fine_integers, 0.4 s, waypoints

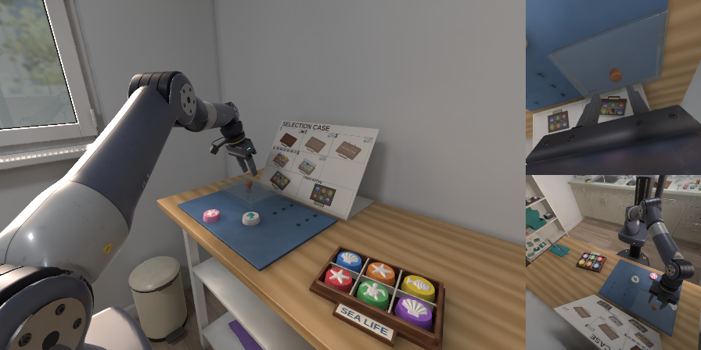R 653 399 110, 36 -1 -93, 1 100 -1, 48. Base. Camera 142 -275 388, 61 72 -33, 75 -66 -3
65257,39944,11009,167,27699,-138,4782,0,0,0

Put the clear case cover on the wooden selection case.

65522,41509,9857,-14,27666,-27,4782,-1,25,-2
